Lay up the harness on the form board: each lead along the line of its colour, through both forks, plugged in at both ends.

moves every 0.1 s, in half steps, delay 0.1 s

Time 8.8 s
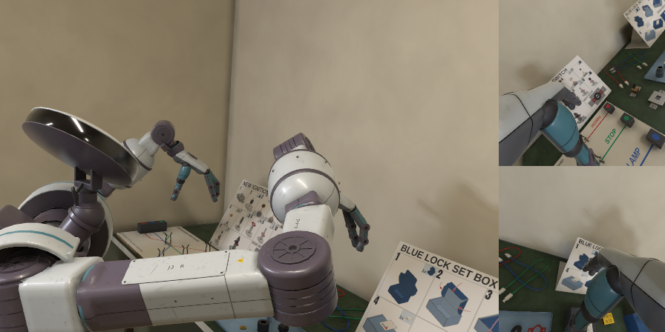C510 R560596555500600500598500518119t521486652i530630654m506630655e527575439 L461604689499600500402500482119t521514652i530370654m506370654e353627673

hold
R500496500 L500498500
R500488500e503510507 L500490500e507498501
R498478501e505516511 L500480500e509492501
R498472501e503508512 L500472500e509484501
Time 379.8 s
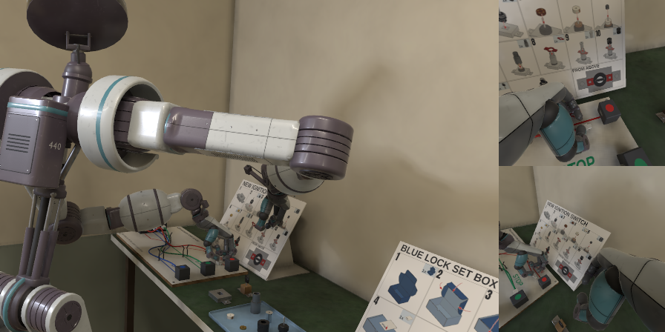C510 R522618643470595511554508584009t524537633i526579635m509554593e542532505 L485665691505589455419477446003t524459634i527425636m509446593e352630669

L495502498499500503500
L495502498499500503500
L497502497499500503500
L494502496
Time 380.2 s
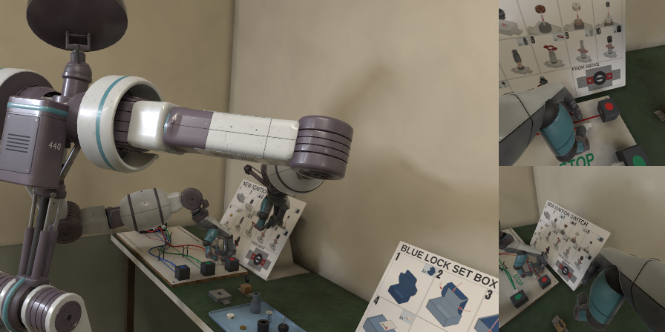C510 R522618643470595511554508584009t524537633i526579635m509554593e542532505 L484665690504589454419475446004t524460634i527425636m509446593e352630670

L494502496t499500500
L494500496t500499499
L497500497501500497500t501498499
hold
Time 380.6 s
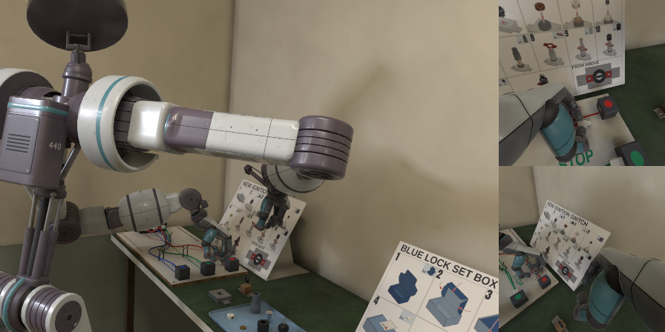C510 R522617643470595511554508584009t524537633i526579635m509554593e542532505 L482665689503589454420475446004t523460634i527425636m509446593e351630669

L499502498501500497500
L499502498501500497500
L497504499501500497500
L498502501501500497500e491498504
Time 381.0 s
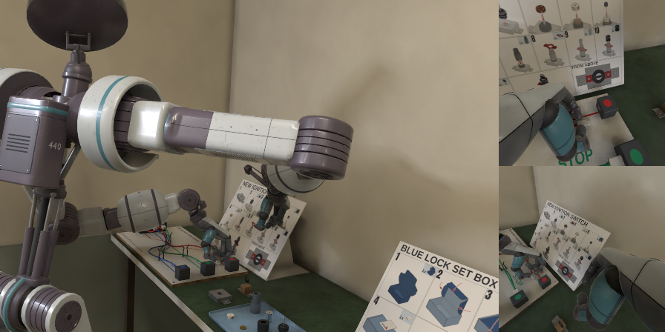C510 R522618643470595511554508584009t524537633i526579635m509554593e542532505 L482666689505589455419477446003t524459634i527425636m509446593e349631668

L498502501501500497500
L500502500501500497500
hold
hold
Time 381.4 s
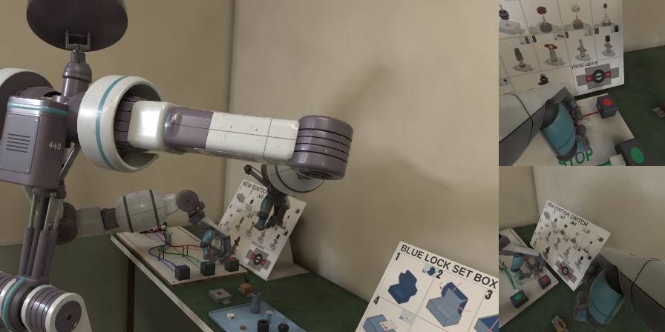C510 R522618643470595511554508584009t524537633i526579635m509554593e542532505 L482666689507589455418479446003t524459634i527425636m509446593e348631669

hold
hold
hold
hold
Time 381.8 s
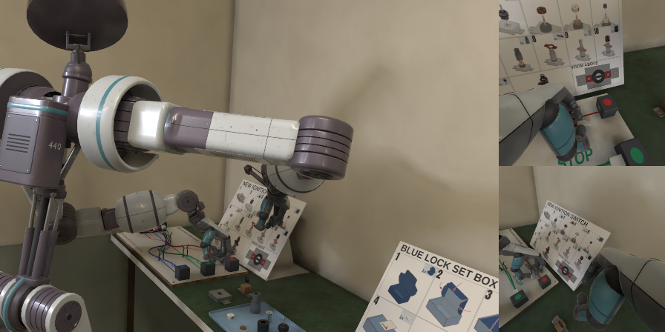C510 R522618643470595511554508584009t524537633i526579635m509554593e542532505 L482666689507589455419479446003t524459634i527425636m509446593e348631669

hold
hold
hold
hold
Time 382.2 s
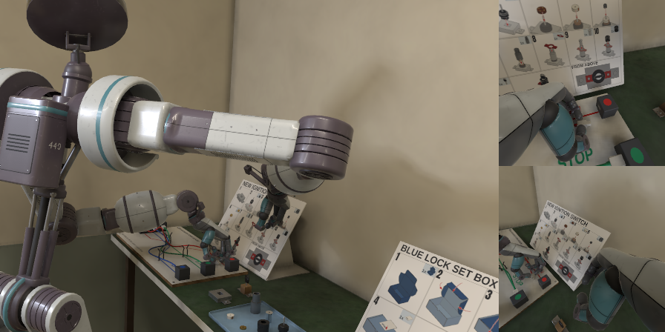C510 R522618643470595511554508584009t524537633i526579635m509554593e542532505 L482666689507589455419479446003t524459634i527425636m509446593e348631669

hold
hold
hold
hold
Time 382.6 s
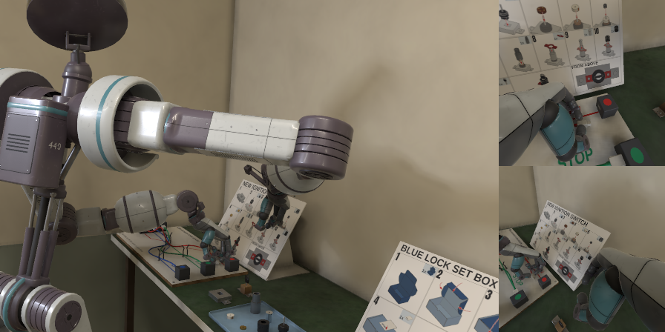C510 R522618643470595511554508584009t524537633i526579635m509554593e542532505 L482666689507589455419479446003t524459634i527425636m509446593e348631669

hold
hold
hold
hold
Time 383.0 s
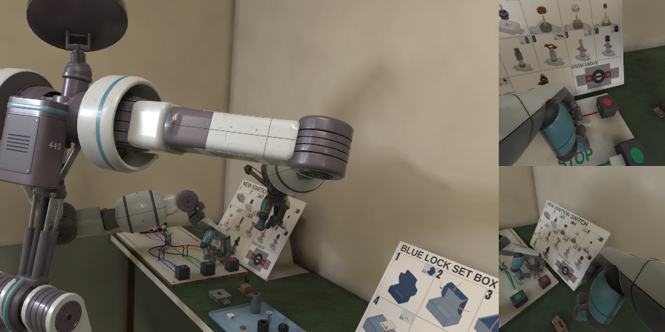C510 R522618643470595511554508584009t524537633i526579635m509554593e542532505 L482666689507589455419479446003t524459634i527425636m509446593e348631669

hold
hold
hold
hold
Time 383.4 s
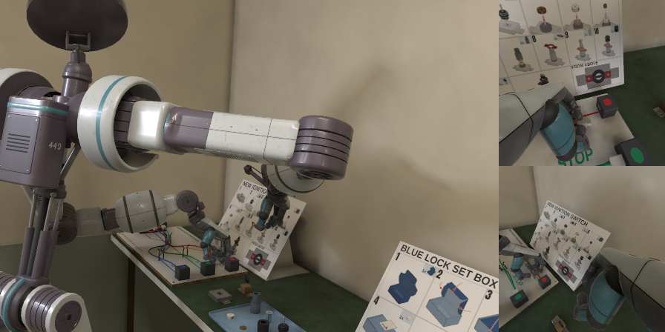C510 R522618643470595511554508584009t524537633i526579635m509554593e542532505 L482666689507589455419479446003t524459634i527425636m509446593e348631669

L498502501502500499500
L498502501503500497500
L500504500
L500502500501500497500
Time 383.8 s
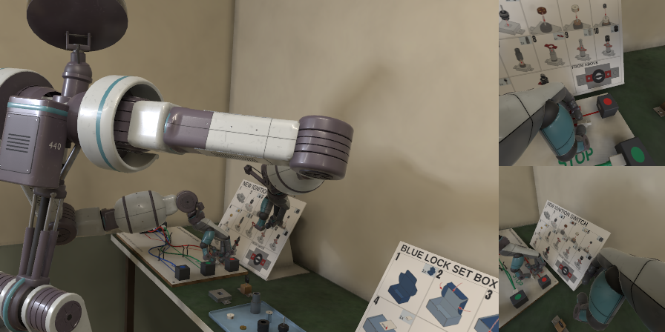C510 R522618643470595511554508584009t524537633i526579635m509554593e542532505 L482667689508590456418481446003t524459634i527425636m509446593e347631668

L502502499502500495500
L501504502
L500504500501500497500
L500502500503500497500t500499499
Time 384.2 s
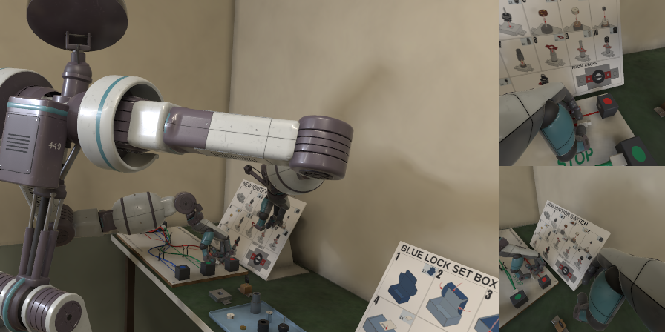C510 R522617643470595511554508584009t524537633i526579635m509554593e542532505 L482667689510590457418484446003t524459634i527425635m509446593e346632667

L500504500503500497500i499499500
L501504502501500497500
L501504502501500497500
L501504502501500497500t499499500
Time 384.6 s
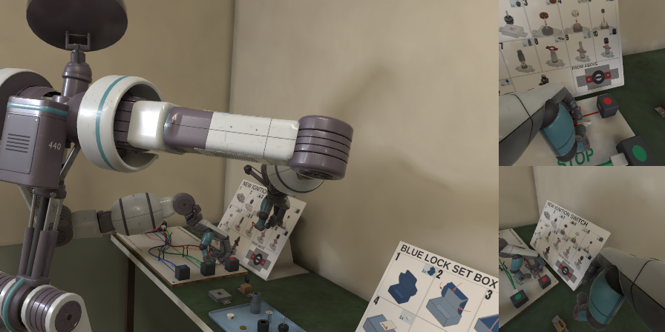C510 R522618643470595511554508584009t524537633i526579635m509554593e542532505 L482667690513590459417487445003t524459633i527425635m509446593e345633667

L500504500501500497500
hold
hold
hold
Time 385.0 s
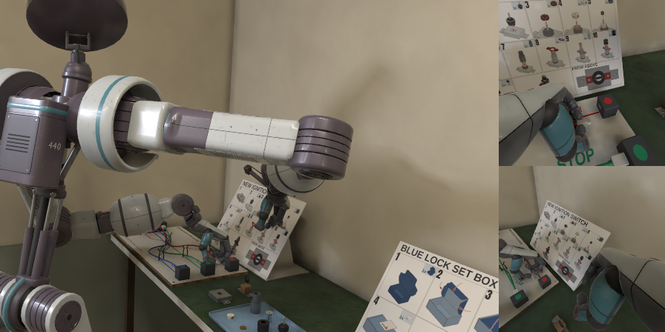C510 R522618643470595511554508584009t524537633i526579635m509554593e542532505 L483667690514590459417488445003t524459633i527425635m509446593e344633666

Lt501496498i501503499m500500498
Lt501493497i501506498m500501496
Lt501492497i501507497
Lt501492497m500500496
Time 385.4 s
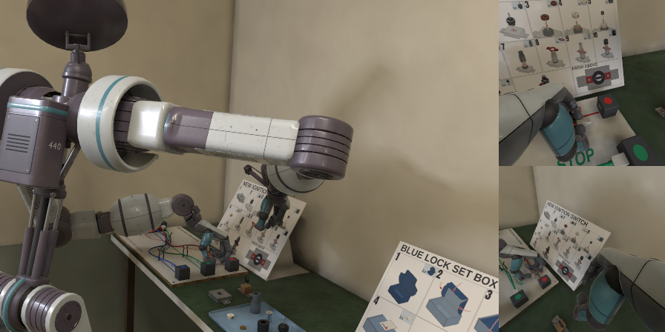C510 R522618643470595511554508584009t524537633i526579635m509554593e542532505 L483668690514590459417488445001t524458633i527427634m509446590e344633666

Li501506498m500500496
Lt501494497i501503499m500500496
Lt501496498i500501500m500500496
Lm500500496
